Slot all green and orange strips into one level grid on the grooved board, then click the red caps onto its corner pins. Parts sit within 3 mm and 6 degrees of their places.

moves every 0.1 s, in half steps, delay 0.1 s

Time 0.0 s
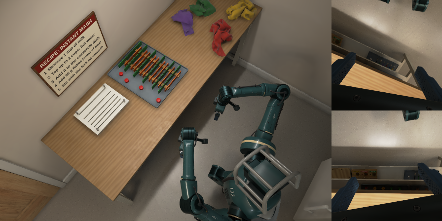C566 R569847399500600501463501407110e642806407 L519833341500600501462501408110e520792267

hold
R500496500 L500496500
R500486500e500486500 L500486500e500486500
R500474500e500472500 L500474500e500472500
R500462500e500462500 L500462500e500462500
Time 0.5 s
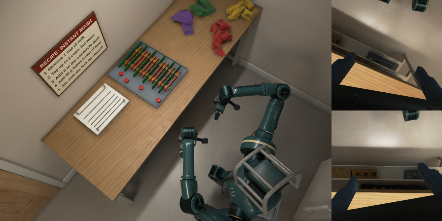C566 R569845399500600501463501407110e642804407 L519831341500600501462501408110e520791267

R500452500e499456498 L500452500e503458501
R500448500e499452498 L500448500e504456502
R500454500e499456498 L500454500e501458502
R500460500e500458500 L500460500e500460500
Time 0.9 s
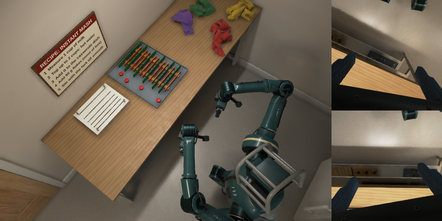C566 R569834399500600501462501407110e642795406 L519820341500600501462501408110e521782267

R500460500e500460500 L500460500e500460500
R500462500e500462500 L500462500e499460498
R500462500e500462500 L500462500e500460500
R500462500e500460500 L500460500e500460500
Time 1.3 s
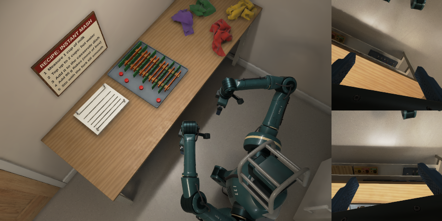C566 R569826399500600501463501407110e642786406 L519812341500600501462501408110e521774267

R500460500e500460500 L500460500e500460500
R500458500e500460500 L500460500e500460500
R500460500e500460500 L500462500e500460500
R500462500e500460500 L500462500e499460498
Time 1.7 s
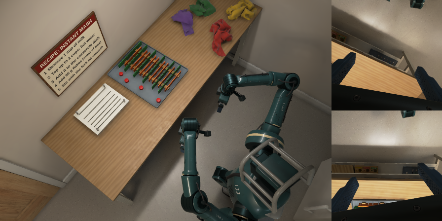C566 R569817399500600501462501407110e642778406 L519803341500600501462501408110e521765267

R500462500e501462502 L500462500e497460499
R500468500e500464504 L500468500e496462498
R500480500e502474503 L500480500e496470498
hold
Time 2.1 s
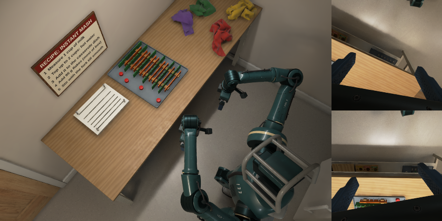C566 R569810399500600501463501407110e642769407 L519796341500600501462501408110e521756267

hold
hold
R500498500
hold
B500500499
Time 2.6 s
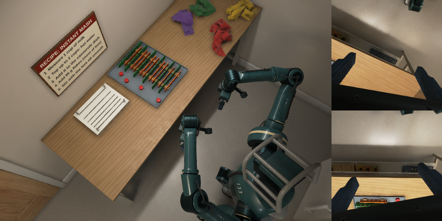C566 R569809399500600501462501407110e642768407 L519795341500600501462501408110e520755267

B503500495
B507500489
B512499481
B516499474
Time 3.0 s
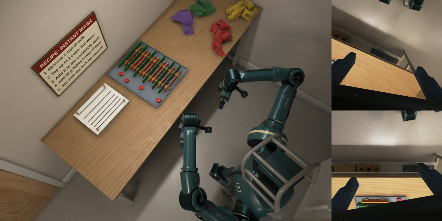C566 R570809400500600501460501408110e643768407 L518795343500600501460501409110e519755268

B520499467
B524498460
B528497453
B531497447
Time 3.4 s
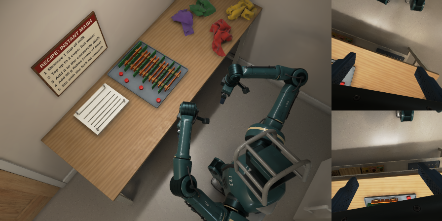C566 R574809408500600501451501413110e647768406 L517795357500600501450501413110e510755281

B535497442
B538497437
B541496433
B543495428
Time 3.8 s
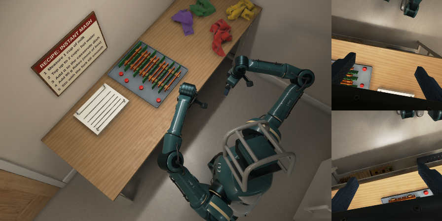C566 R583809419500600501436501423110e655768405 L518795379500600501435501424110e498755305

B545495424
B547495421
B548495419
B549494418
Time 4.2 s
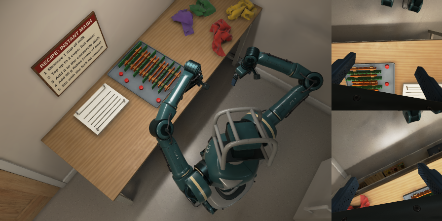C566 R597809432500600501420501440110e664768401 L525795407500600501420501441110e489755339

B550494416
B551494415
B550494416
B550494417
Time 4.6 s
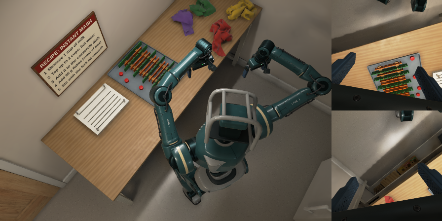C566 R616809441500600500408501462110e673768394 L540795436500600501407501463110e488755378

B549494418
B548495420
B546495423
B544495426
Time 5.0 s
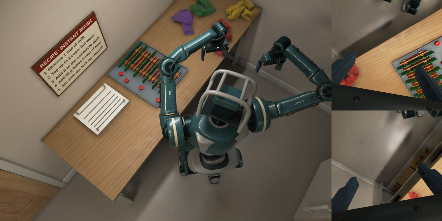C566 R636809445500600500401500486110e679768386 L560795459501600500401501486110e496755415

B542496430
B539496434
B536497439
B533497445
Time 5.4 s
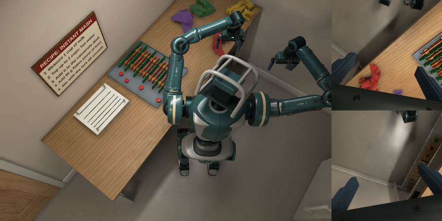C566 R655809444501600500400501508110e684768376 L584795475501600500400501509110e514755451

B530498451
B526498457
B522498463
B518499470
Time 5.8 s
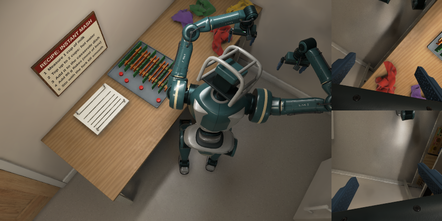C566 R664809442501600500402501520110e685768371 L598795481501600500402501521110e524755465

B513499477
B509499484
B505500492
hold
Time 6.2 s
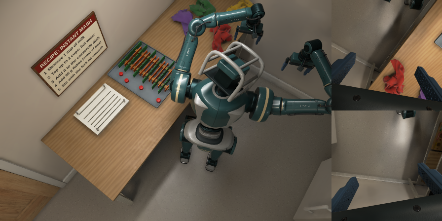C566 R670809440501600500404501527110e686768368 L606795483501600500404501527110e532755473

hold
hold
hold
hold
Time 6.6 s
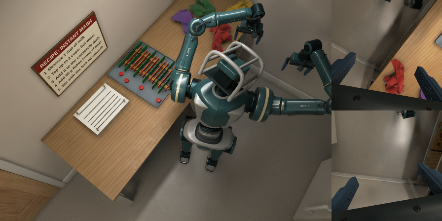C566 R669809440501600500404501527110e686768368 L606795483501600500404501527110e532755473

hold
hold
L487508498500490500460
L472518496500480500460
L457524496500472500460
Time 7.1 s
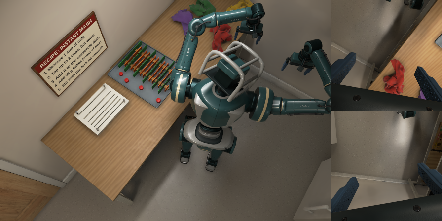C566 R669809440501600500404501527110e686768368 L605796483501600500403501525105e531754474

L449528494500466500460
L446530493500464500460
L445530494498464501460
L445530494498462501460e445492499
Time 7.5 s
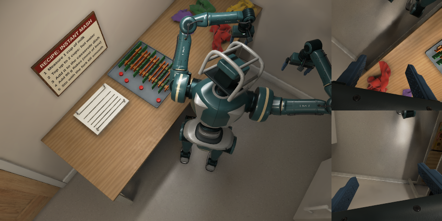C566 R669809440501600500404501527110e686768368 L595802482501600501400501501069e520753476

L446530493500462500460e446490496
L446530493500464500466e448494497
L446530493500464500500e448496497
L446532496498462501500e449498494
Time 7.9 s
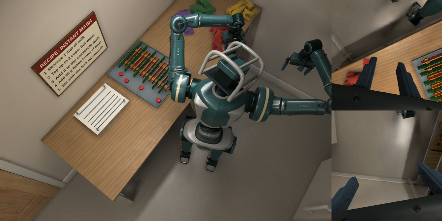C566 R669809440501600500404501527110e686768368 L583809481501600501404501474033e508752476

L446532496498462501500
L446530493500464500500
L446530493500464500500
L446530493500462500500
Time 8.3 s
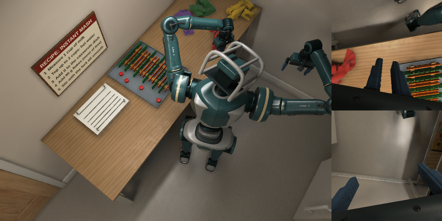C566 R669809440501600500404501527110e686768368 L571816480501600500415501448017e497752474

L445532494501462502500
L446532493501464502500e454500483
L446530493498464501500e456500482
L446530493498464501500
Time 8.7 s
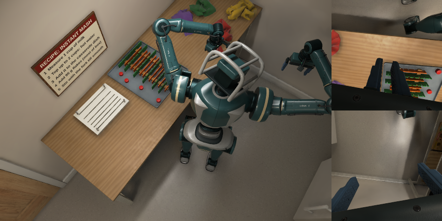C566 R669809440501600500404501527110e686768368 L560823478501600501433501426017e486752472

L445530494500462500500
L445532494500462500500
L446532493500464500500e450522488
L446530493501464502500e447540498
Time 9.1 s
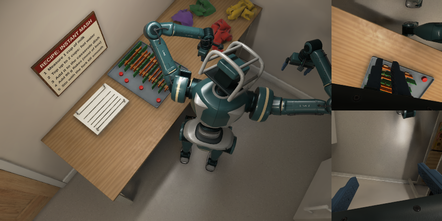C566 R669809440501600500404501527110e686768368 L546830477501600500459500409017e473756468

L448530497501462502500e443552503
L450532507498462501500e449554501
L455532518498464501500e453556501
L455532523501464502500e455562500
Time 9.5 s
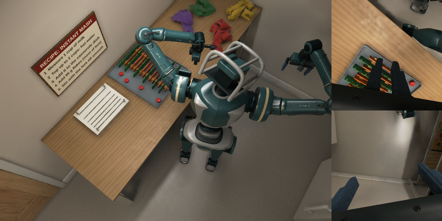C566 R669809440501600500404501527110e686768368 L537836477501600500483500401017e464764468

L454532524501464502500e456560494
L451532523500464500500e456558485
L447530521500462500500e456560478
L443530519501462502500e452564471
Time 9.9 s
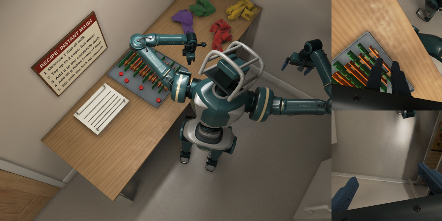C566 R669809440501600500404501527110e686768368 L527843482501600500510500401017e454777466

L440532516501464502500e455562465
L436532511501464502500e455554455
L435532505501462502500e458552448
L435534493500462500500e460558440
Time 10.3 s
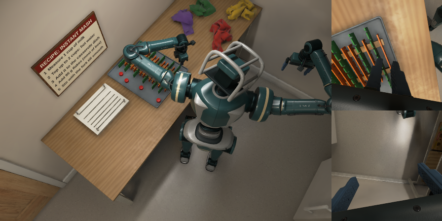C566 R669809441501600500404501527110e686768368 L514850486500600500538500407017e444790458

L436536481498464501500
L438538465501464502500
L444542452501464502500
L450552446500464500500
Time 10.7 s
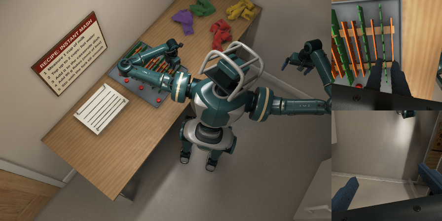C566 R669809441501600500404501527110e686768368 L500858482500600500562500421017e435803443

L458558448500466500500e487540411
L472558463499476503500e492518441
L485550479499486503500e496496474
L495530491
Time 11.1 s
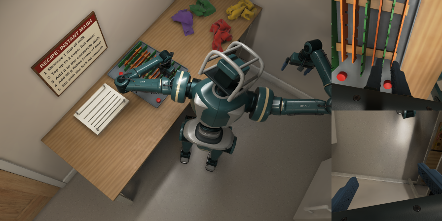C566 R669809440501600500404501527110e686768368 L491870472500600500579500438017e432812425

hold
hold
L500500500
L500504500
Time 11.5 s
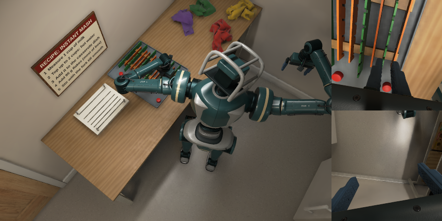C566 R669809440501600500404501527110e686768368 L490874471500600500580500440017e432811424

L499524503
L498546504502500499500e499486510
L498556504e501480521
L498554504e502482527
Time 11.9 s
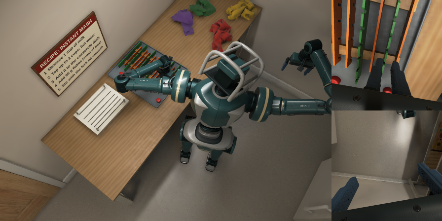C566 R669809440501600500404501527110e686768368 L490880471500600500580500440017e432810426

L499546503e501482528
L500538500
L500522500
L500506500
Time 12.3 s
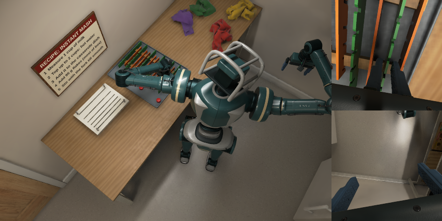C566 R669809440501600500404501527110e686768368 L490890472500600500580500440017e432806432

hold
L500500500500498500483
L500500500
hold
hold
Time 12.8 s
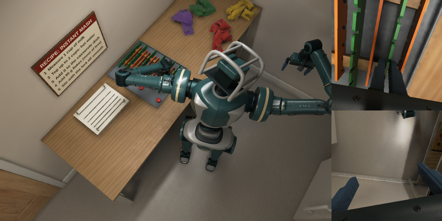C566 R669809440501600500404501527110e686768368 L490890472500600501581500441004e432806432

L500494500
L500472500
L498446501
L488422503
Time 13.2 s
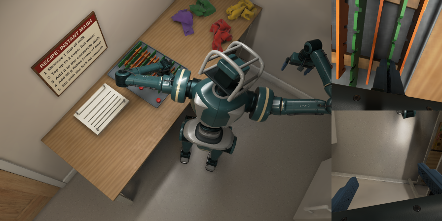C566 R669809441501600500404501527110e686768368 L490888472500600500581500441003e432806431

L470414505
L438436506
L409464502499502498500
L397486486e509516400
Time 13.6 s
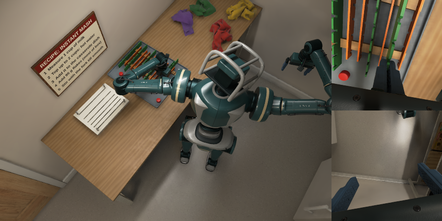C566 R669809440501600500404501527110e686768368 L483872472500600501580500441003e431807418

L400496468
L411500447
L420500427e535498386
L430498417e546500389
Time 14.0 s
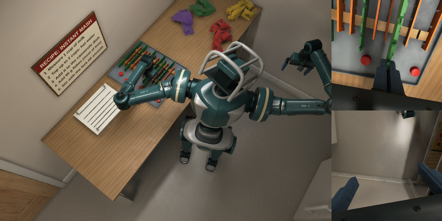C566 R669809441501600500404501527110e686768368 L462870466501600501580499440003e434809396

L440498415e552492397
L458500436e541494430
L476500461e525490461
L483500476498502501500e514484477
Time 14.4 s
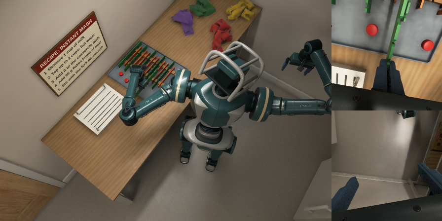C566 R669809440501600500404501527110e686768368 L448870449501600501580500440003e445808373

Re501500502 L485500476e511452484
L484500474e507394496
L484502474e507352519
L483500476e513336544
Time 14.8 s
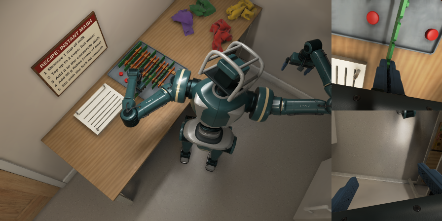C566 R669809440501600500404501527110e686768368 L445870443500600500580500439003e447788373

L474498474e521342567
L462498469e525364579
L455500469e522404573
L449500468e516440556
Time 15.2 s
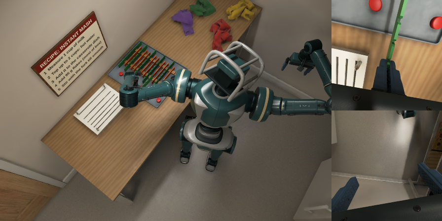C566 R669809440501600500404501527110e686768368 L440870438500600500579500439003e450764384

L434498458e509466534
L419498445e504490510
L411498440e499512487
L410500438500502500500e493526474
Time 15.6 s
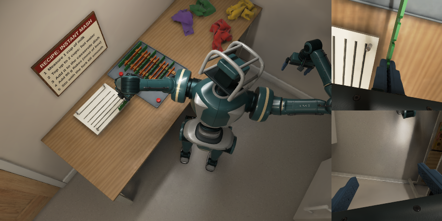C566 R669809441501600500404501527110e686768368 L425870429500600500580500439003e453756392

L410500438e488526484
L410500438e483524496
L411500440e479526504
L414502445498502501500e477536498
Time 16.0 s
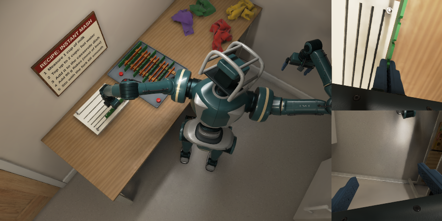C566 R669809440501600500404501527110e686768368 L406870416500600500579500439003e450761388

L432510455e478540495
L452518468
L475514483
hold
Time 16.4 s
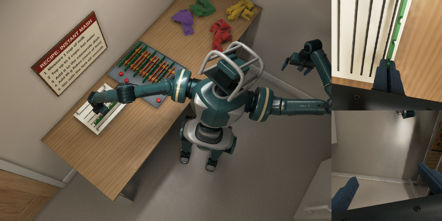C566 R669809440501600500404501527110e686768368 L391872406500600500579500438003e446769387

hold
hold
L498524501503500498500
L497548499507500496500
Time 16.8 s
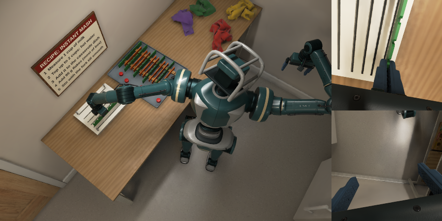C566 R669809440501600500404501527110e686768368 L390873405500600500579500438003e445770387

L498556501506500499500
L500546500504500500500
L500530500
L500516500
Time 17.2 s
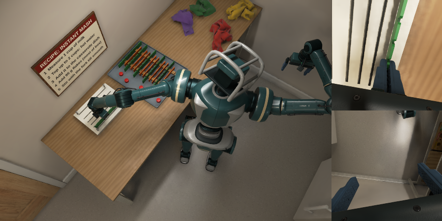C566 R669809440501600500404501527110e686768368 L389883405502600504579501438003e442778386

L500510500
L499508498
L496506498
L496504498
